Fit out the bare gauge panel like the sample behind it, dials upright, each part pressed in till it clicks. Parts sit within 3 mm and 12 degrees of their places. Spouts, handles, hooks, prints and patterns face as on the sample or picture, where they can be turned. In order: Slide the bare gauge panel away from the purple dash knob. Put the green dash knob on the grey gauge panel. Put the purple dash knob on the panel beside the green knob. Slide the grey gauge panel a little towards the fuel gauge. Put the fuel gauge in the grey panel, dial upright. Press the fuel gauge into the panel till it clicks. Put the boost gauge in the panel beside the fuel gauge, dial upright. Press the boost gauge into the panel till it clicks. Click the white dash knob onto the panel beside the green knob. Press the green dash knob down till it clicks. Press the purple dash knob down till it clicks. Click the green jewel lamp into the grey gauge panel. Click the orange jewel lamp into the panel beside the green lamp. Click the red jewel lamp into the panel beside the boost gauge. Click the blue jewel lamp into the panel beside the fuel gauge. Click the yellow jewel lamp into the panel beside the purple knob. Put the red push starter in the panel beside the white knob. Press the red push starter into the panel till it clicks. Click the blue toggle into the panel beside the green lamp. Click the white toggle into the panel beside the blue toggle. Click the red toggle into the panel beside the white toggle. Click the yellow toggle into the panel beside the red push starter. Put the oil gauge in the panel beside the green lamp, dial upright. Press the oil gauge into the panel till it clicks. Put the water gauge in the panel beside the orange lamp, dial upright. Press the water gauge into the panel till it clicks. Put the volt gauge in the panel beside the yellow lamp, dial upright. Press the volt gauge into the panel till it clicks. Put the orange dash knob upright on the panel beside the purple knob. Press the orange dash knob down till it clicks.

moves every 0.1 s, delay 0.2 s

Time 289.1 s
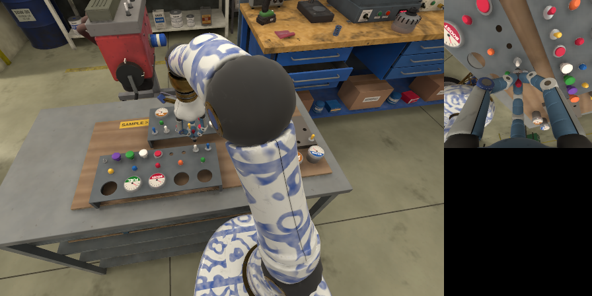C553 R475628365501600500577499564003t500491646i509505646m492504646e508536298

R494517499
R500506500
R501502500
hold
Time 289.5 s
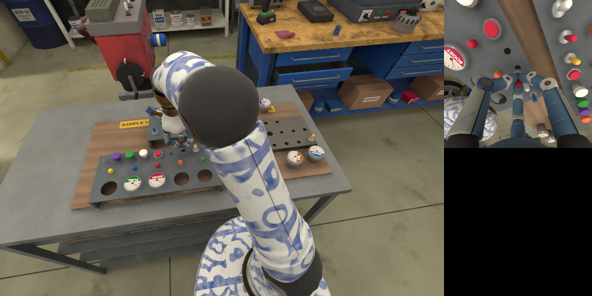C553 R468637364500600500577500564003t500491646i509505646m492504646e503539300

hold
hold
R500502499501500500500t500527482i466480467m533482469
R500505499502500499500t500530478i463478461m536480463
R500506499i463478460
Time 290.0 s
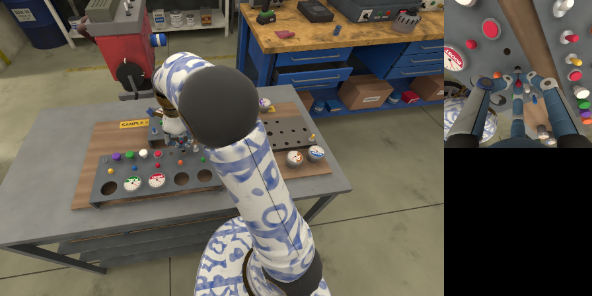C553 R468638364500600501577500564003t500491646i509505646m492504646e503539300

R500506500501500500500m536480463
R500509500
R500512500
R500512500
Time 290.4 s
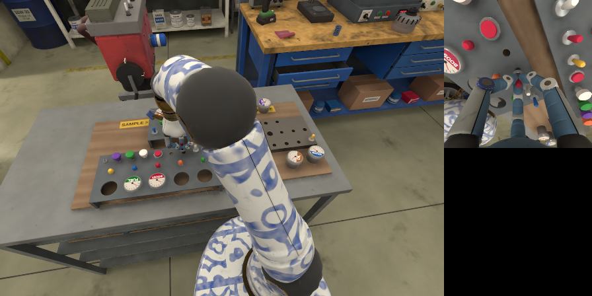C553 R468641364501600503576498564002t500491645i509505646m493504645e502539300

R500508500
R500506500
R500507500
R500509500
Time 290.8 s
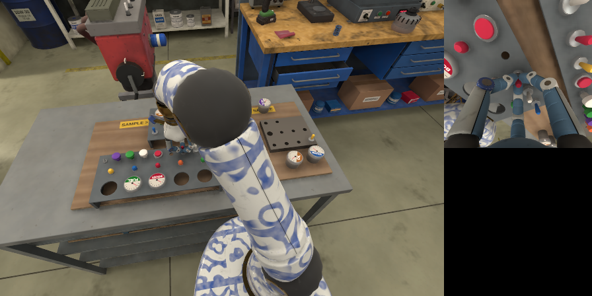C553 R468645364500600503576498564002t500491645i508505646m493504645e501540301

R500511501t500530477i463479462m536479462
R500511501
hold
hold
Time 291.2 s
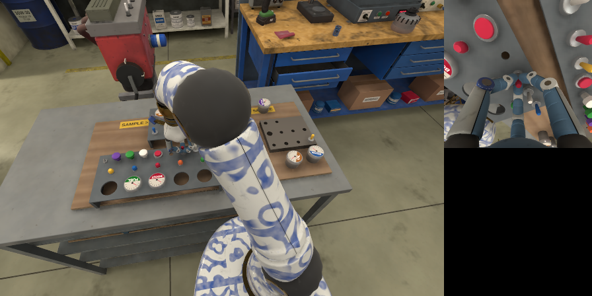C553 R468645364500600503576498564002t500492645i508505645m493504645e501541302

R500508501t500516490i478487484m521488484
R500506501t500500501i499500500m501500500
R500503501t500499500i501500500m499500500
R500500500t500499500i501501500m499501500
R500499500t500499499i501501500m499501500
